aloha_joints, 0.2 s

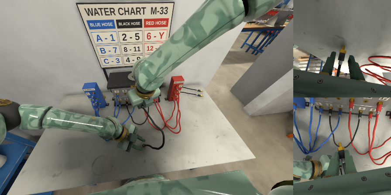R joints 138 5 -133 117 114 -43 87, 407 -19 223, 24 10 -97, 36 -93 -1, 14. L joints 81 31 -120 115 84 -30 153, 293 -1 41, -17 -61 -77, 90 -41 13, 32. Torso joints 365. Base. Camera 135 -10 580, 66 -8 -75, -12 -99 0
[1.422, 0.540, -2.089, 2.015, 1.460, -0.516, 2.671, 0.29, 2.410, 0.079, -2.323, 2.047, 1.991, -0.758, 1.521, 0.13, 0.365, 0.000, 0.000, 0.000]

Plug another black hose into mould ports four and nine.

[1.400, 0.525, -2.076, 2.012, 1.408, -0.519, 2.718, 0.29, 2.409, 0.080, -2.323, 2.047, 1.992, -0.758, 1.519, 0.00, 0.366, 0.000, 0.000, 0.000]
